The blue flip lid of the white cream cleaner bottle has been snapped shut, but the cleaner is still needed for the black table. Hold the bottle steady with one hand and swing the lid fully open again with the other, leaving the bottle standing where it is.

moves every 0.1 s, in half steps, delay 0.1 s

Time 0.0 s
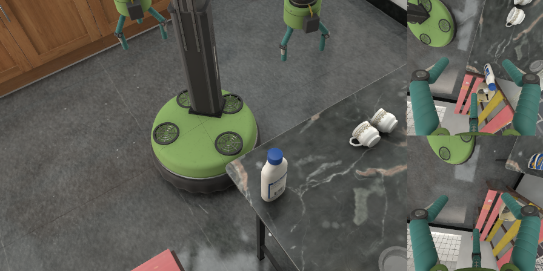C554 R439659446500600500596500473102e377611477 L537677442500600500596500474102e566614506

hold
R500504500 L500504500
R500514500e500514500 L500514500e500514500
R500530500e500530500 L500530500e500530500
R500546500e500546500 L500546500e500546500
R500558500e498556500 L500558500e500554500
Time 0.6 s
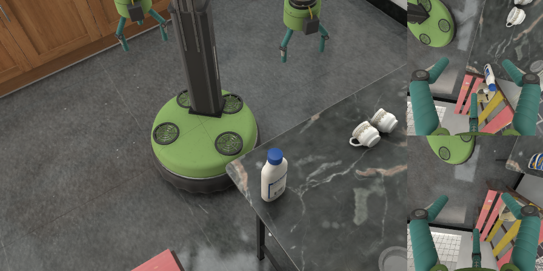C554 R439661446500600500596500473102e377613477 L537679442500600500596500474102e566616506

R500568500e498562498 L500568500e500558498
R500566500e498560498 L500564500e500558498
R500560500e500556498 L500560500e500556500
R500554500e500554500 L500554500e500554500
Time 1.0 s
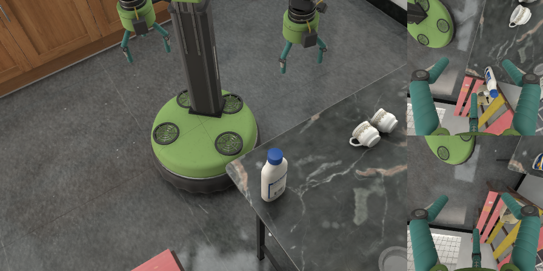C554 R439672446500600500596500473102e377623476 L537690442500600500596500474102e566625505

R500552500e500554500 L500552500e500554500
R500552500e500554500 L500552500e500552500
R500550500e500552500 L500550500e500552500
R500550500e500552500 L500550500e500552500
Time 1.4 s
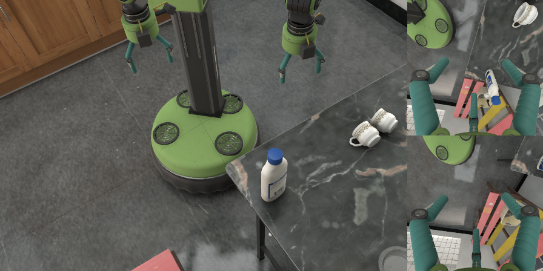C554 R439681446500600500596500473102e377632476 L537699442500600500596500474102e566634505

R500552500e500552500 L500552500e500552500
R500552500e500552500 L500552500e500552500
R500548500e500550502 L500548500e500550500
R500538500e502544502 L500538500e500550502
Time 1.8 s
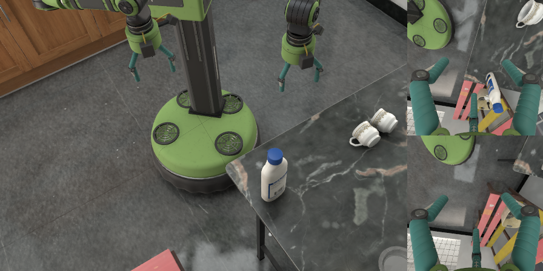C554 R439689446500600500596500473102e377640476 L537708442500600500596500474102e566643505

R500522500e502530502 L500522500
Re502514502
hold
hold
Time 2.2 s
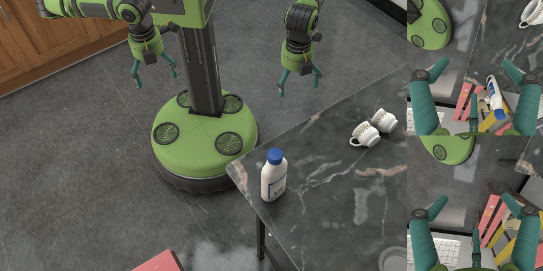C554 R439694446500600500596500473102e377646477 L537712442500600500596500474102e566649506

hold
R510506495497504494460 L499506490499500506500
R521512490493506485460 L500510478495498514500
R535518485488512475460 L499516462490496525500
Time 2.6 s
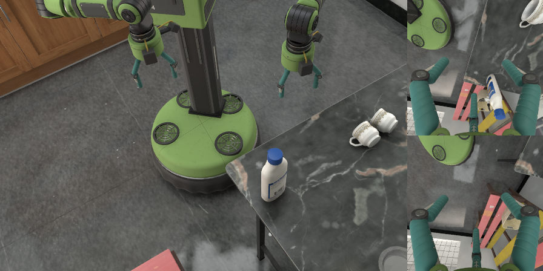C554 R440695445501600499596498472097e377646477 L536713442498600500596502473102e566650506

R547524482485516467460 L500520450487494533500
R552526479485518463460 L497524442485494537500
R554526479483518461460 L497524440485494539500
R554526477483518461463 L497524440485494539500
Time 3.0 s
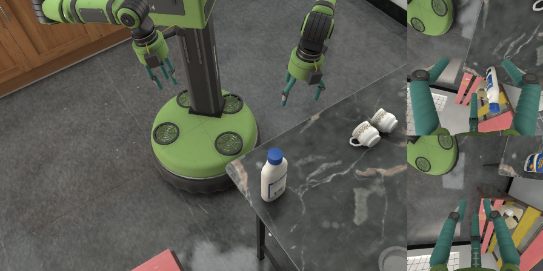C554 R447698442519598490591479465026e374650476 L536716434480598493595518476102e567654505

R554526477482518459500 L497524440485494539500
R554526477482518459500 L499524440483494538500
R554526477482518459500 L499526440483494538500
R554526479483518461500 L499526440483494538500
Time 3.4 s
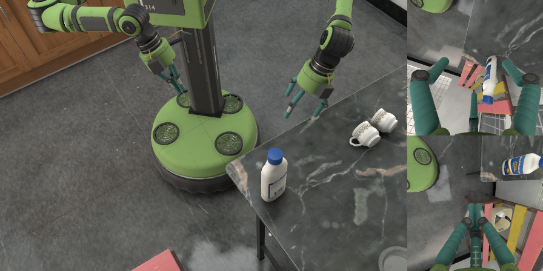C554 R456703438538590477580456459002e370656476 L536720424459590484590537476102e568660502

R554526479483518461500 L501526440483492538500
R554526479482518459500 L501526440483492540500
R554524479482518459500 L499526440485492539500
R552524479482518459500 L499526440485494539500
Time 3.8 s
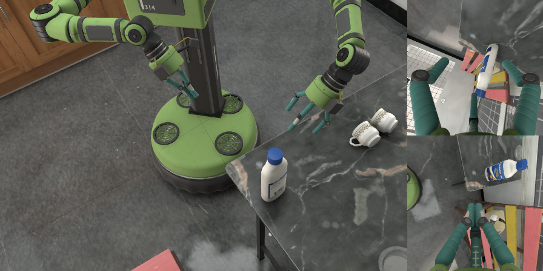C554 R465707435554576464563435457002e368664475 L535724414441576474580554475102e567666498

R552524479483518461500 L499528440485494537500
R552524479481518462500 L499530440485494537500
R552524479481518462500 L499532440485494539500
R552524477480518460500 L501532440485494539500
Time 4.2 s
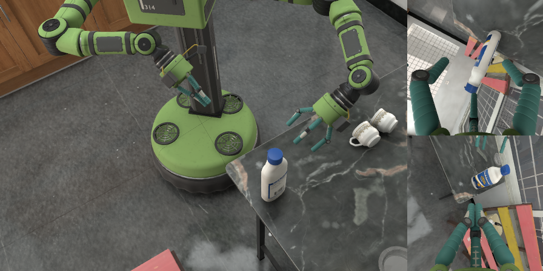C554 R474711431564559451543419459002e369675474 L535729404426559467567569473102e565676490

R550522477483518461500 L501532442485494539500
R542520480485516465500 L500528450487494533500
R533514485488512473500 L499522462490494525500
R519510492490508483500 L500514478493496515500
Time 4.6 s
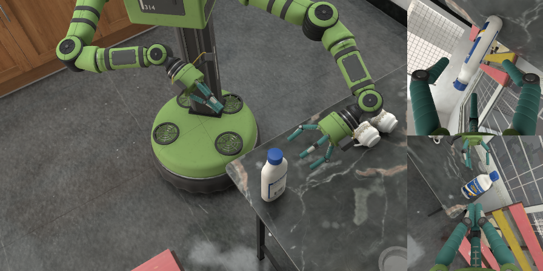C554 R482715428569540440521409464002e374695476 L535734394417539461552580469102e558689480

hold
L500502496
hold
R500500500
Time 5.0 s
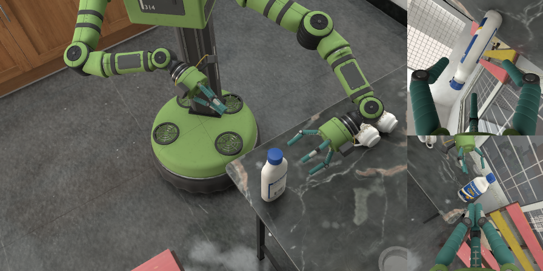C554 R484716427570534437515407467002e376702478 L535735392415534459548581468102e554694476

hold
L485506493e496514500
L460518479e486526495
L435528468e475538488
L418534457e466542481
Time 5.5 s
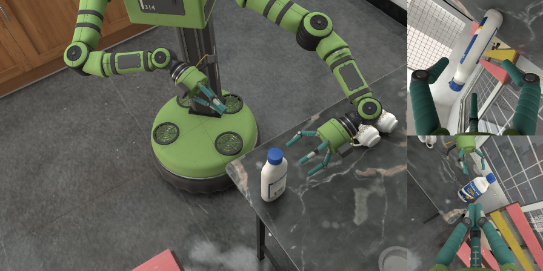C554 R484715427570534437515407467002e376702478 L532736391415534459549581468102e552697475

L418534459e464542479
L429530464e466538481
R500500500 L445522473e473528484
L464514481
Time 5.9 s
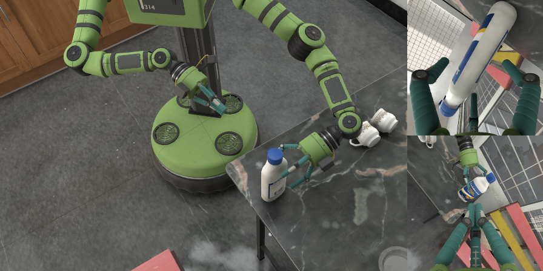C554 R484716427570534437515407467002e376702478 L519742384415534459548581468102e547703471

L481508490
hold
hold
L500500500
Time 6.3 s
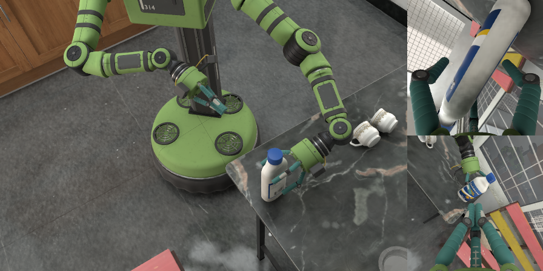C554 R484716427570534437515407467002e376702478 L515743382415534459549581468102e545704471

L500500500500500500460
L500500500500500500460
L500500500500500500460
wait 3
L500500500500500500460
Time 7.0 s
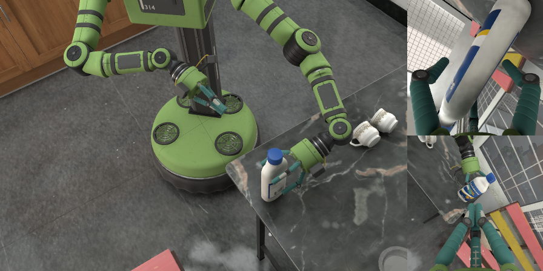C554 R484716427570534437515407467002e376702478 L515743382415534459549581468099e545704471

L500500500500500500460
L498500500500500500490
L498500500500500500490
L498494502500500500490
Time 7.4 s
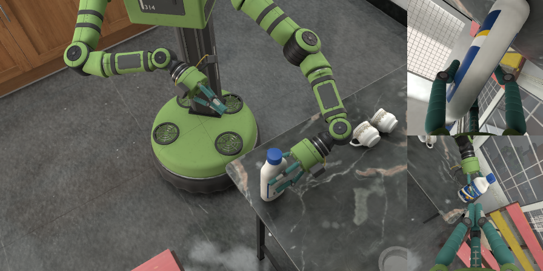C554 R484716427570534437515407467002e376702478 L515743382416534459549581468067e545704471

R500502500 L496486504
L486474519502502502500
R498504504 L468462541500506502500
R502504504 L452460565500508502500e556486565
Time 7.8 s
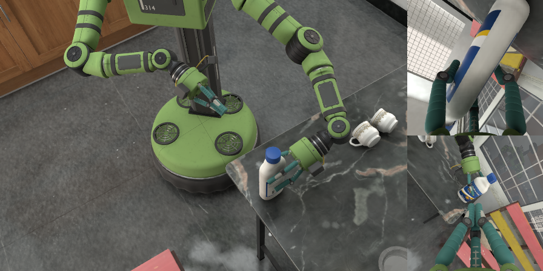C554 R484716427570534437515407467002e376702478 L514742384415535459549581468067e547704472

R506508499 L441468580500512500500e551490572
R517512490e522516502 L437488584500512500500e538502567
R526518480e532518501 L437508582500512502500e525512558
R534520471e542516500 L448522571500510502500
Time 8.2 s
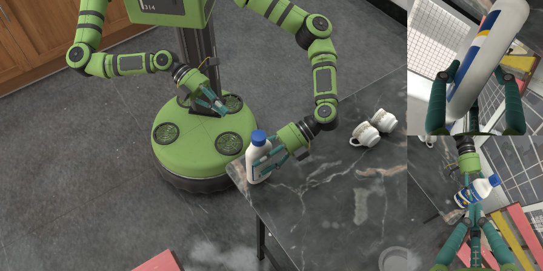C554 R486718426570534437515407467002e377703478 L505738396413535464547581465067e556702484

R537520469 L464524549500508502500
R534516471 L480518528
R526512476 L491512513
R517508484
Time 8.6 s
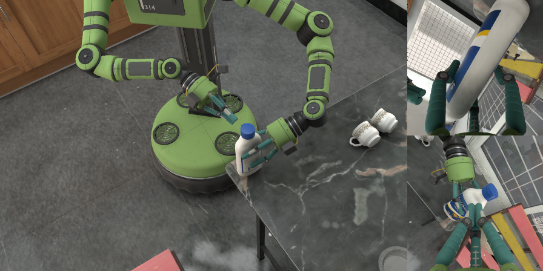C554 R492721421570534437515407467002e384705478 L499742404412534468545581463067e558704489

R509504493 L498502502
hold
hold
hold
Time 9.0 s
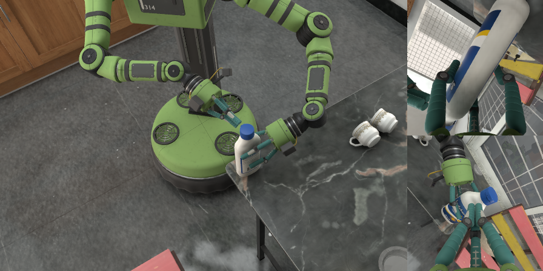C554 R493722419570534437515407467002e387705478 L498743404412534468545581463067e557705490

R507500483
R513502469
R515500467
R512498479
R505494492
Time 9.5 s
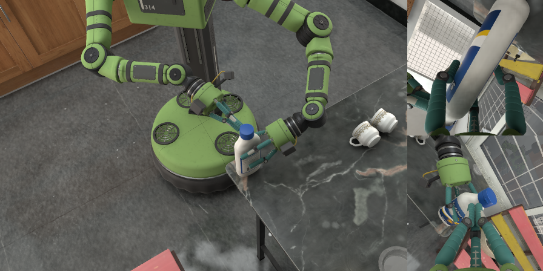C554 R495722415570534437515407467002e390704477 L498743404412534468545581463067e557705490

R502488498
R500480498
R500474500
R502468498
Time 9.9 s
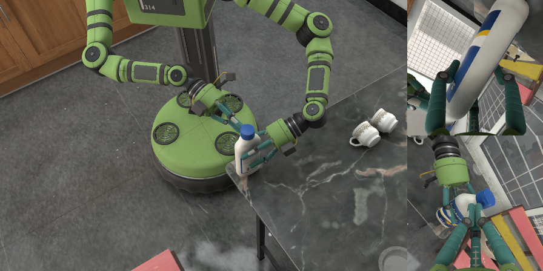C554 R496721414570534437515407466002e391702476 L498743404412534468545582464067e557705489

R502464498
R507456489 L500504502
R510460481 L502500502
R517466468
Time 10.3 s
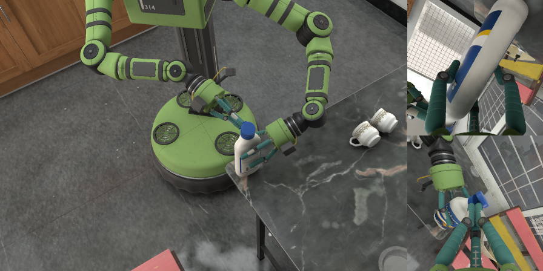C554 R496714413570534437515407467002e392698474 L498743404412534468545581463066e557705489

R525472460
R528482453
R530488451
R526494454
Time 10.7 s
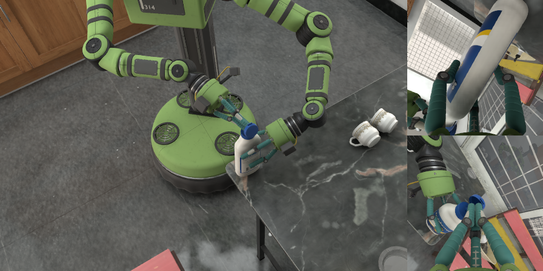C554 R500710408570534437515407467002e396693473 L498743404412534468545582463066e557705490

R523498460
R517502468
R512506479
R507504487
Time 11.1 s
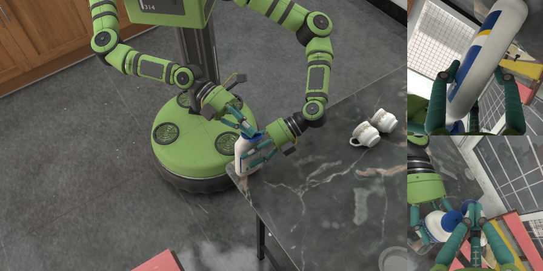C554 R504710400570534437515407467002e404688473 L498743404412534468545582463066e557705490

hold
L498502502
hold
hold
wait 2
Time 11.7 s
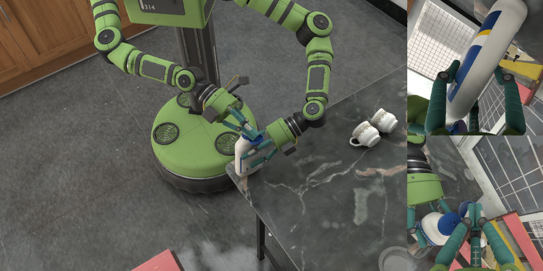C554 R505710399570534437515407467002e406688473 L499743404412534468545582464066e557705489

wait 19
R496490504
R491476511
R471456531
R448442549
R427436565e391484492
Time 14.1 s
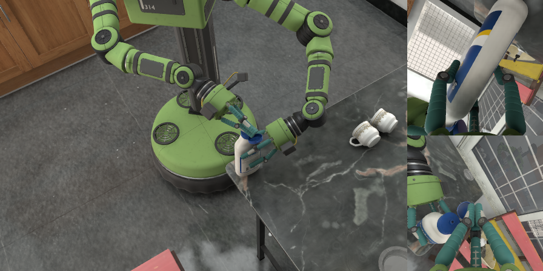C554 R503707401570534437515407467002e403687472 L498743404412535468545581463066e557705490

R418436572
R425448565 L502494496
R441460553 L507484489500498500500
R465476533 L525470468500494500500
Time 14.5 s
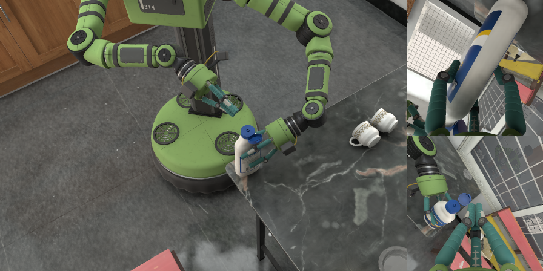C554 R491697412570533437515407467002e385685471 L498743404412535468545581463066e557705489

L543458444498488502500
L556462427498486502500
L561478422498484502500
L563500418500482500500
